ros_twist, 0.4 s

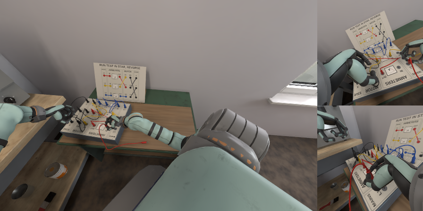R 490 -91 150, 26 79 -55, 95 -31 -1, 1, tips 15 30 90, 15 49 91, 5 38 53. L 584 4 239, -26 -27 -93, -72 69 0, 11, tips 14 -22 90, 14 -57 92, 6 -36 62. Base. Head -46 46. Camera 86 -58 698, 42 -50 -75, -72 -69 5

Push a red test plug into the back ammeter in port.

right_twist: {linear: {x: 0.090, y: -0.016, z: -0.062}, angular: {x: 0.20, y: -0.08, z: -0.31}}
right_gripper: {position: 0.000}
right_thumb: {thumb_x: 0.000, thumb_y: 0.000, thumb_z: 0.000}
right_index: {index_x: 0.000, index_y: 0.000, index_z: 0.000}
right_middle: {middle_x: 0.000, middle_y: 0.000, middle_z: 0.000}
left_twist: {linear: {x: 0.000, y: 0.001, z: 0.000}, angular: {x: 0.00, y: 0.00, z: 0.00}}
left_gripper: {position: 0.011}
left_thumb: {thumb_x: 0.000, thumb_y: 0.000, thumb_z: 0.000}
left_index: {index_x: 0.000, index_y: 0.000, index_z: 0.000}
left_middle: {middle_x: 0.000, middle_y: 0.000, middle_z: 0.000}
cmd_vel: {linear: {x: 0.000, y: 0.000}, angular: {z: 0.000}}
head: {pan: 0.00, tilt: 0.00}
